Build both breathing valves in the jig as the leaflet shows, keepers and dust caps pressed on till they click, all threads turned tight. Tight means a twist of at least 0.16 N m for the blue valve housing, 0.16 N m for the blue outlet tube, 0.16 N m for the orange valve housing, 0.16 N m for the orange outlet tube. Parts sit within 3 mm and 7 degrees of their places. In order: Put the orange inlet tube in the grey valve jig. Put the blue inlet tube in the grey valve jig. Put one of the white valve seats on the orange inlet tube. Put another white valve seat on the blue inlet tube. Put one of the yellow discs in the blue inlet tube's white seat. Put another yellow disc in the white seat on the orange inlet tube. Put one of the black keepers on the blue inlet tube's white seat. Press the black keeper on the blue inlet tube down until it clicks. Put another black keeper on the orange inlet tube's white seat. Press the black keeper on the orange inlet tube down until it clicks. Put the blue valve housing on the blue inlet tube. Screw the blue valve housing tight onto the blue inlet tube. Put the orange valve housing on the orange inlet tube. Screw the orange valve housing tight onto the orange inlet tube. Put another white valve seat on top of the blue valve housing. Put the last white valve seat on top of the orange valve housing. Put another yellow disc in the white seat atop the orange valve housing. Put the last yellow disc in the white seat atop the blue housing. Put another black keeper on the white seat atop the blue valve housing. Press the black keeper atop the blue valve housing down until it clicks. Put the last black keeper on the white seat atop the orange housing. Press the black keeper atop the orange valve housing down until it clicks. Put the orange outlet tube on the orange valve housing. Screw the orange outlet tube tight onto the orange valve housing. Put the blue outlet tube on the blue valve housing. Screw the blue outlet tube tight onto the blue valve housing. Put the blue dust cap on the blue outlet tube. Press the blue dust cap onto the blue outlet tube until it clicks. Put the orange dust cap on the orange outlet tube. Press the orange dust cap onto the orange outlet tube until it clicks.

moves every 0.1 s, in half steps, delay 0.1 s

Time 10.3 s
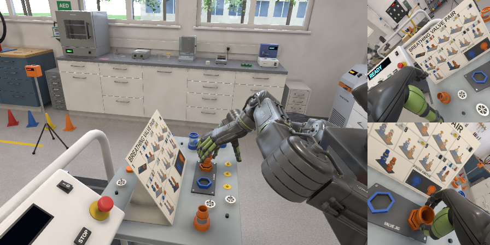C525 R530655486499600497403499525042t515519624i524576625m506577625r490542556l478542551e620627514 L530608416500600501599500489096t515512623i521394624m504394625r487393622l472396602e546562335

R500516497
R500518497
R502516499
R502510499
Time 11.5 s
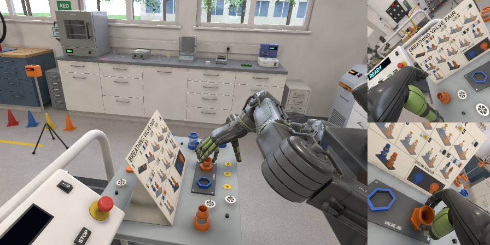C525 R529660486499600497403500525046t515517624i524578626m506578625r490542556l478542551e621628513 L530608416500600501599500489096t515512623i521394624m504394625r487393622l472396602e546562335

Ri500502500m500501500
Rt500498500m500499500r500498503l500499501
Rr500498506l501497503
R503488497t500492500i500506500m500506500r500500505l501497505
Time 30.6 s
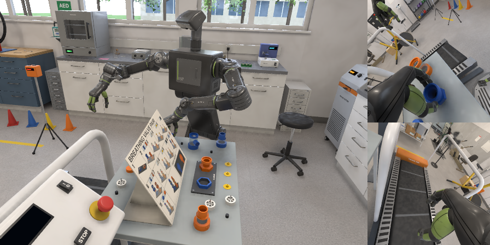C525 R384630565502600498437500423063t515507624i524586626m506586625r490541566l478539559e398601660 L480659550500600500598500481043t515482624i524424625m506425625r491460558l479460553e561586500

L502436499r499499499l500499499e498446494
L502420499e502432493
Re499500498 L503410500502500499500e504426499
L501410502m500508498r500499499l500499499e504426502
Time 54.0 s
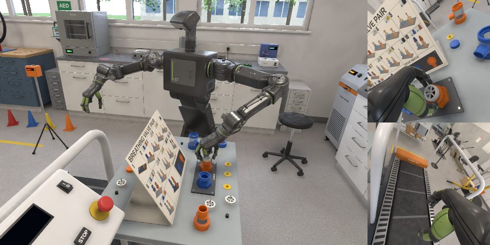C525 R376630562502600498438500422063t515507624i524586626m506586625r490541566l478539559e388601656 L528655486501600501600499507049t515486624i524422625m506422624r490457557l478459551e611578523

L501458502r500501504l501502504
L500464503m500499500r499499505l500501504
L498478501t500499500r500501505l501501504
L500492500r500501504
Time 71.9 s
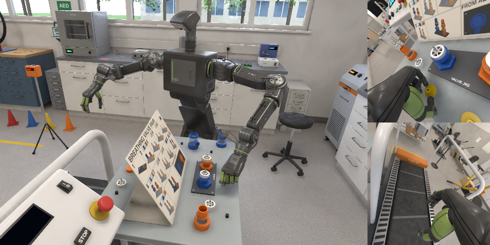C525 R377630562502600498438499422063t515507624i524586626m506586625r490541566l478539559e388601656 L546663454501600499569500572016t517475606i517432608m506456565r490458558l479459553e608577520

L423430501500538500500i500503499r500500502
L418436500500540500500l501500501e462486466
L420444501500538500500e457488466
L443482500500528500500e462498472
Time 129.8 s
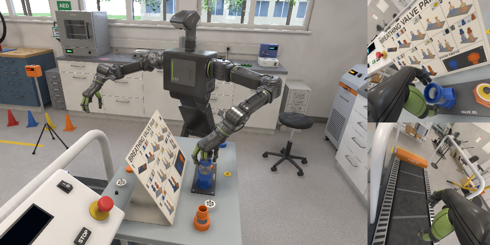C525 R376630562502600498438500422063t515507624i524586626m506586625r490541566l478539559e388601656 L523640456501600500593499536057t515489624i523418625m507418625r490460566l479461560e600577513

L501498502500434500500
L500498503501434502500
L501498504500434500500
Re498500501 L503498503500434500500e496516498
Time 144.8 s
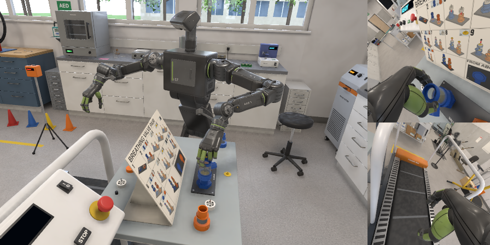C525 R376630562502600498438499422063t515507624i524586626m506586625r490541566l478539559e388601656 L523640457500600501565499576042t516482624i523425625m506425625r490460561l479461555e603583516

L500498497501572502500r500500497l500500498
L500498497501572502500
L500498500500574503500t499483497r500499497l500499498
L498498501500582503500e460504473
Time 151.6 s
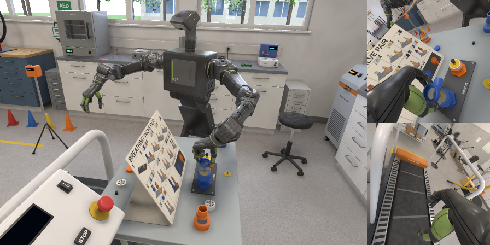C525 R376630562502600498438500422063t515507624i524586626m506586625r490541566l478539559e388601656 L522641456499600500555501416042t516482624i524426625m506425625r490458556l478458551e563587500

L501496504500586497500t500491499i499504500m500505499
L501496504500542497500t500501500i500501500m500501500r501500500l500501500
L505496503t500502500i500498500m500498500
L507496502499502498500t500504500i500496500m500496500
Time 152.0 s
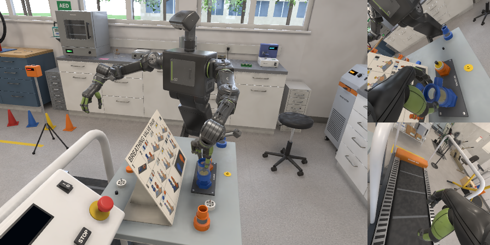C525 R376630562502600498438500422063t515507624i524586626m506586625r490541566l478539559e388601657 L521641457499600501519501402045t516485625i524425625m506424626r490458556l478459551e548585499

Lt499505500i500493500m500493500r500501502l501500501
Lr500503503l501501503
Lr499502506l501502506
Lt500501500m500499500
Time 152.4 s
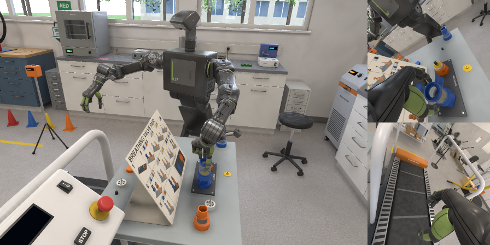C525 R376630562502600498438500422063t515507624i524586626m506586625r490541566l478539559e388601657 L522641456500600500518500402056t515489625i524418625m506418626r491460560l479460554e548585499

Lr500500503
Lt500499500r500500502l500500502
L503498503500478500500r500500502l500500502
L503500503500438500500r500500502e577508499
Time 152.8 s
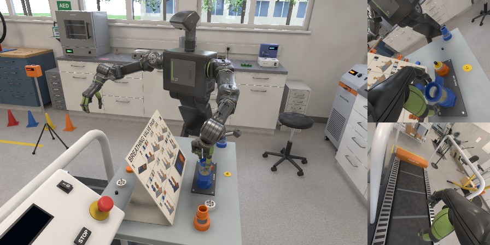C525 R376630562502600498438500422063t515507624i524586626m506586625r490541566l478539559e388601657 L521641456500600500525500403056t515489625i524418625m506417626r490460564l479461558e550585499

L504500502500412500500r500500502l500500502
L507500502500404500500
L504498502498402501500
L501498502498402501500e613502534
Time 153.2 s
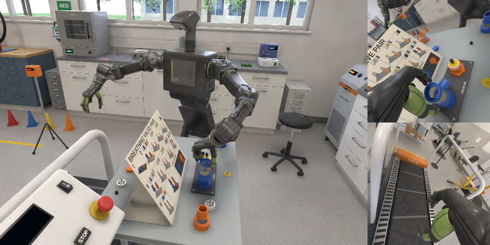C525 R376629562502600498438499422063t515507624i524586626m506586625r490541566l478539559e388601657 L522641456501600500581499441056t515489625i524418625m506417626r490460565l478461560e576588503

L501496502498402501500
L503498503500400503500
L503498503500404503500t500498500i499501500m500502500
L503498503498414501500t500492499i499504500m500504499r500499499l501500499
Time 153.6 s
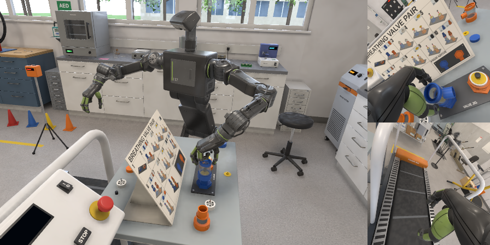C525 R376630562502600498438499422063t515507624i524586626m506586625r490541566l478539559e388601656 L522641456500600501599499510056t515488625i524418625m506418626r490460565l478461560e596586511

L503498503498426501500t500497500i500502500m500502500r500499500l501500500
L500498503500454503500t500491499i500505500m500505499r500499499l500500498
L498498501t500502500i501500500m500501500r500500501l500500501
L500498500500498500500
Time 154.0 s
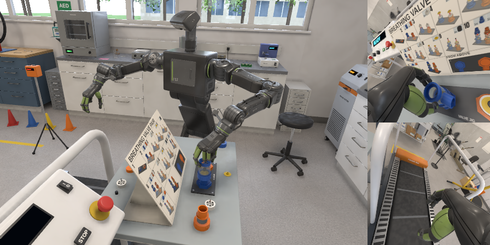C525 R376630562502600498438499422063t515507624i524586626m506586625r490541566l478539559e388601656 L523641456499600500590500544046t515482624i524422625m506422625r490459565l479461559e601585515

Lt500504500i500499500m500498500l500500501
hold
Lm500499500
Lt500497500i500502500m500502500
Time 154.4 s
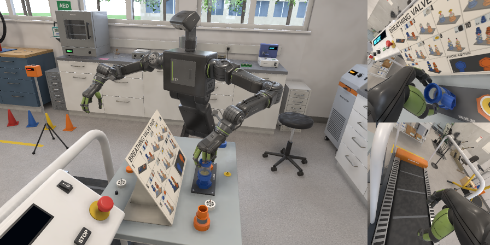C525 R376630562502600498438500422063t515507624i524586626m506586625r490541566l478539559e388601656 L522641456499600500590500544051t515486624i524421625m506421625r490460566l478461560e601585515

Lt500494500i500505500m500504500
L503498503i500505500m500504500
Lt500499500i500505500m500504500
Lt500501500i499500500m500504500
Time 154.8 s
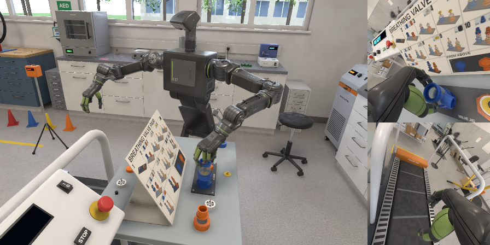C525 R376630562502600498438500422063t515507624i524586626m506586625r490541566l478539559e388601656 L523641456499600500590500544045t515484624i524424626m506425625r490460566l478461560e601585515

L500500503500524497500m500504500
L500498503499556498500t501498500i500502500m500499500
L498498501500578500500t501488499i500507499m500503499r500500499l500500499
L498498501501588502500t501478496i500511498m500507498r500500497l501500497e437514464
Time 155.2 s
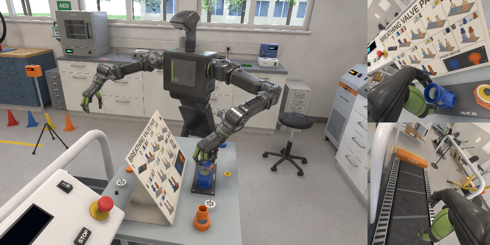C525 R376630562502600498438499422063t515507624i524586626m506586625r490541566l478539559e388601656 L523641456500600500599500510044t515484624i524424626m506426625r490460566l478461560e596587512

L498498501501592502500t501474494i499513497m500511497
L498498501500592500500i499513497r500500497l501499497
L498498504500592500500t501475494i498515497m500511497r500500497l501500497
L500496503500594500500l500500498
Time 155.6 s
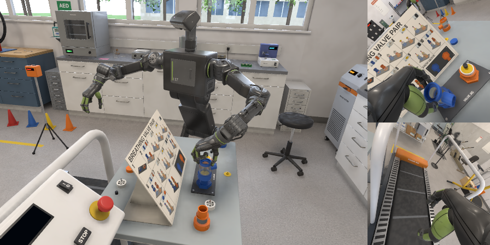C525 R376630562502600498438500422063t515507624i524586626m506586625r490541566l478539559e388601656 L522641456500600501583501445041t515482624i524425625m506427625r490460562l479460556e578589503

L500496503499582498500r500500497l500500498
L500496503499560498500r500500497l500500498
L500494503499542498500
L503494503499536498500t495475494m500509497r500499498l500499498
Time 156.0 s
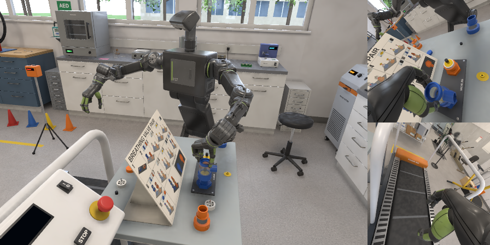C525 R376630562502600498438500422063t515507624i524586626m506586625r490541566l478539559e388601657 L521641456500600500549500413041t520482624i523424625m506429625r491460559l479461553e561587500

L503496503500530500500
hold
Lt492475494i500516497r499499499l500499499
hold
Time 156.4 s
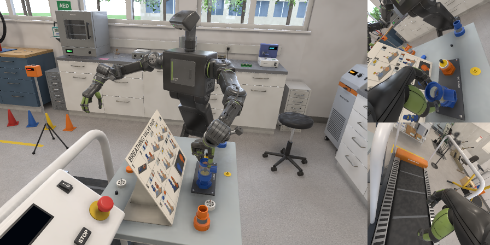C525 R376630562502600498438500422063t515507624i524586626m506586625r490541566l478539559e388601657 L521641456500600500538500408041t521482624i523424626m505429625r490458557l478459551e556587499

Lt490475494l500499499
Lt494486498i500509499m501505499
Lt500499500i500501500m500501500l500501500
L503496503500504500500t500502500i500498500m500498500r501500500
Lt500504500i500496500m500496500
Lt498505500i500495500m500491500r500500502l501500502
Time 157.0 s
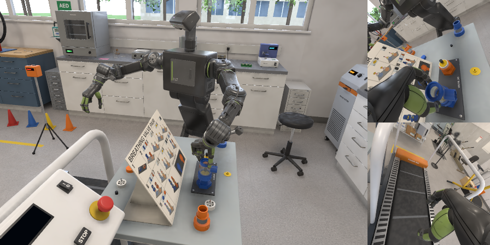C525 R376630562502600498438500422063t515507624i524586626m506586625r490541566l478539559e388601657 L521641456500600500537500407046t521485625i523421626m505427625r491458557l478459551e555586499

Lt497503500r500501504
Lt496501500i501500500m501495500l501501505
L503498503t496500500r500501506l500501503
Lt497499500
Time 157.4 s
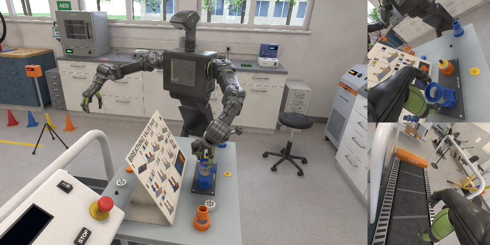C525 R376630562502600498438500422063t515507624i524586626m506586625r490541566l478539559e388601656 L522641456500600500537500407054t517488625i524419626m506419625r491459561l479460556e555586499

Lr500500504l500500502
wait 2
Lr500500501l500500502
hold
L503498503
L504498505
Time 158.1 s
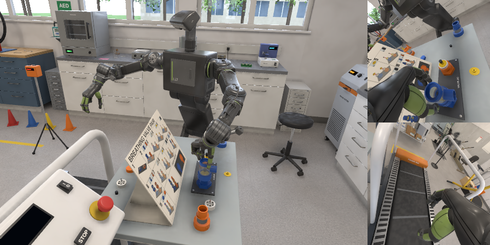C525 R376630562502600498438500422063t515507624i524586626m506586625r490541566l478539559e388601656 L522641456500600500537500407053t515487625i524419626m506419625r491460566l478460559e555586499

hold
hold
hold
L500482503
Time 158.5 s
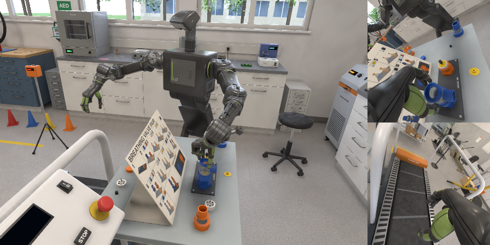C525 R376630562502600498438500422063t515507624i524586626m506586625r490541566l478539559e388601656 L522641457500600500537500407053t515487625i524419626m506419625r491460566l478460559e556586499

L500470503
L503476503e503484497
hold
hold
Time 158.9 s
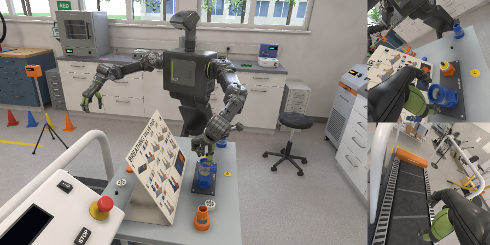C525 R376630562502600498438500422063t515507624i524586626m506586625r490541566l478539559e388601656 L522637457500600500537500407053t515487625i524419626m506419625r491460566l478460559e557584499

hold
L501476514t500506500i500494500m500494500
L504458530500498500500t500508500i500493500m500492500
L507468553500494500500
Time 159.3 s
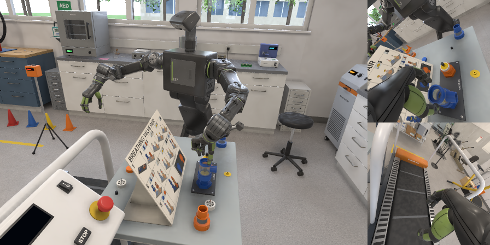C525 R376630562502600498438500422063t515507624i524586626m506586625r490541566l478539559e388601656 L522634458500600500537500407059t515490625i524416626m506416625r491460566l478460559e563583499

L511492574500492500500m500497500
L511502586500492500500
L512506596501492502500e585506528
L509508603501490502500e581500532
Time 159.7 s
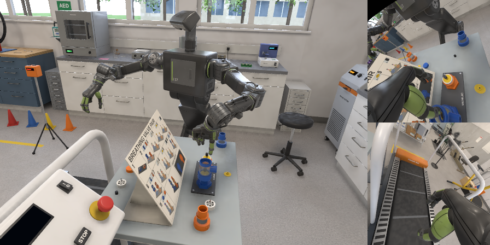C525 R376630562502600498438500422063t515507624i524586626m506586625r490541566l478539559e388601656 L524632474500600499542499409068t515495625i524412626m506412625r491460566l478460559e584585505

L511508605503490500500e577498538
L510508608503490500500
L509508606501490502500
L502510604501490502500
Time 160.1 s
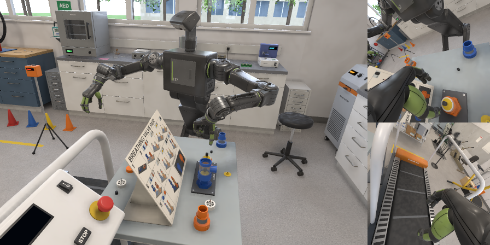C525 R376630562502600498438500422063t515507624i524586626m506586625r490541566l478539559e388601656 L526634497501600499548499412068t515495625i524412626m506412625r490460566l478460559e599584513

L491510603501490502500
L474510598501488502500
L455508591501488502500
L438508579503488500500
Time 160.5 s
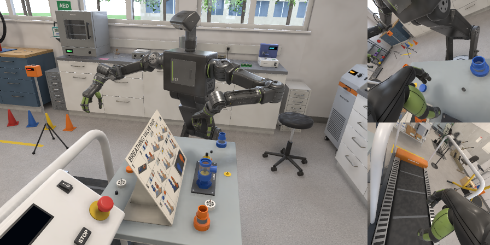C525 R376630562502600498438499422063t515507624i524586626m506586625r490541566l478539559e388601656 L521636521500600499556499417068t515495625i524412626m506412625r490460566l478460559e603585517

L424508565500488500500e449516466
L414508552500490500500e429516457
L406506543501490502500e416524457
L405506536501490502500e410526463
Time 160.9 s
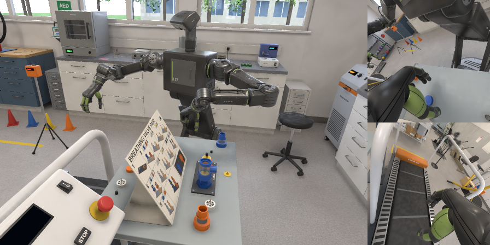C525 R376630562502600498438500422063t515507624i524586626m506586625r490541566l478539559e388602656 L504638532501600500562499421068t515495625i524412626m506412625r490460566l478460559e589589508

L406506533498490501500
L404506534498490501500
L406508533498490501500
L406506533498490501500
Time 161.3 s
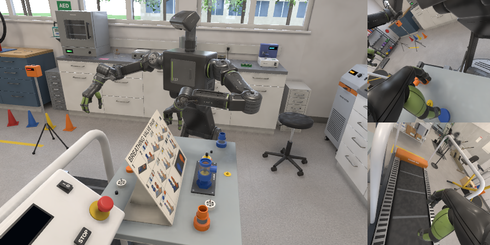C525 R376630562502600498438500422063t515507624i524586626m506586625r490541566l478539559e388601656 L483640540501600500568500426068t515495625i524412626m506412625r491460566l478460559e567594502

L406506533500492503500
L406506533500492503500e400506501
L407506532498490501500
L419504527498490501500
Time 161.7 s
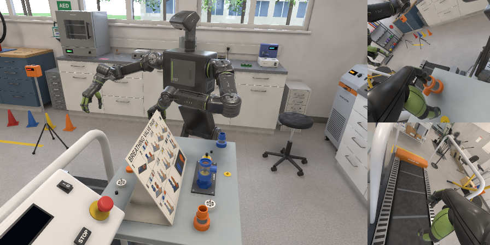C525 R376630562502600498438500422063t515507624i524586626m506586625r490541566l478539559e388601656 L459642548501600500573499432068t515495625i524412626m506412625r491460566l478460559e545596502

L441504522
L467502514500496503500
L488500504
L500498500500500500500
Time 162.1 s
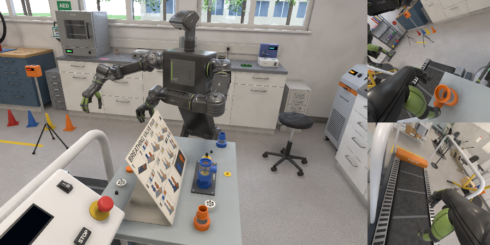C525 R376630562502600498438500422063t515507624i524586626m506586625r490541566l478539559e388601656 L449643551500600500575500434068t515495625i524412626m506412625r490460566l478460559e536597504

hold
hold
hold
hold
L504498499
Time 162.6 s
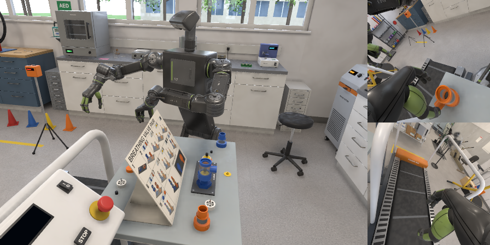C525 R376630562502600498438500422063t515507624i524586626m506586625r490541566l478539559e388601656 L449643551501600500575500434068t515495625i524412626m506412625r491460566l478460559e535597504

hold
hold
hold
L510510510
L518524516t500496500i500503500m500505500
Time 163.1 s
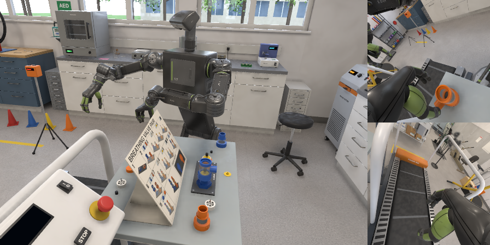C525 R376630562502600498438500422063t515507624i524586626m506586625r490541566l478539559e388601656 L450643551500600500575500434068t515495625i524412626m506412625r491460566l478460559e536598504

L517530515
L510530510t500496500m500505500
L507530505t500496500i500503500m500504500
L504524502i500503500
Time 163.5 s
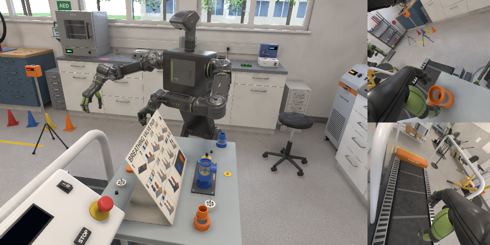C525 R376630562502600498438500422063t515507624i524586626m506586625r490541566l478539559e388601656 L452650553501600500575500434060t515491625i524415626m506417625r491460566l478460559e538602505

L503514500t500501500i500499500m501500500
Lt500496500i500502500m500503500r500500499
Lt500498500m500501500r499500500
Lt500495500m500503500r500500499
